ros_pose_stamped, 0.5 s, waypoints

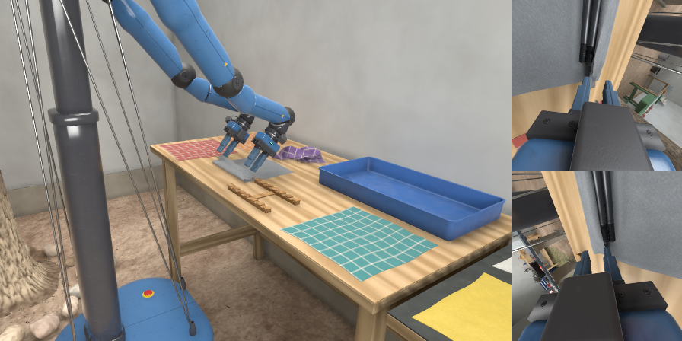R 434 -99 49, -66 0 -75, 75 0 -66, 26. L 433 116 49, -66 1 -76, -76 0 66, 26. Base. Camera -265 -1200 478, 52 79 -32, 84 -54 1
right_pose: {position: {x: 0.4335, y: -0.0994, z: 0.0486}, orientation: {x: -0.662, y: -0.662, z: 0.250, w: 0.249}}
right_gripper: {position: 0.0256}
left_pose: {position: {x: 0.4334, y: 0.1157, z: 0.0493}, orientation: {x: 0.662, y: -0.663, z: -0.250, w: 0.244}}
left_gripper: {position: 0.0259}
base: {forward: 0.0000, left: 0.0000, turn_left: 0.000}

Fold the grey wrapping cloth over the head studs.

right_pose: {position: {x: 0.4420, y: -0.0992, z: 0.0555}, orientation: {x: -0.664, y: -0.665, z: 0.242, w: 0.242}}
left_pose: {position: {x: 0.4410, y: 0.1154, z: 0.0549}, orientation: {x: 0.665, y: -0.665, z: -0.243, w: 0.237}}
base: {forward: 0.0001, left: 0.0001, turn_left: 0.000}
